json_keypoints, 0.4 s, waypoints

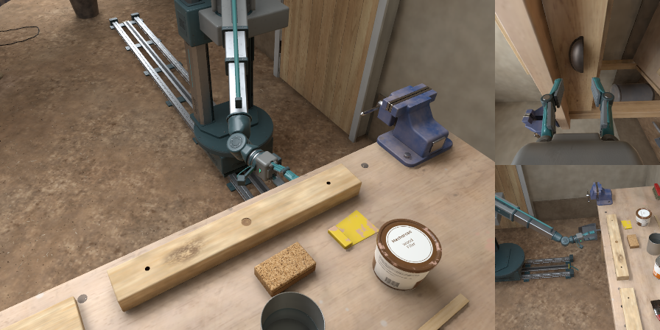R 913 -284 46, 98 21 0, 0 1 -100, 49. Camera 1509 -768 879, -62 35 -70, 50 87 -1
{"arm": {"points": [795.7, -308.4, 46.0, 913.1, -283.9, 80.7, 913.2, -283.5, 12.0]}}

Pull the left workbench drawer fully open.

{"arm": {"points": [888.5, -298.8, 49.3, 1005.9, -274.2, 84.0, 1006.0, -273.8, 15.3]}}
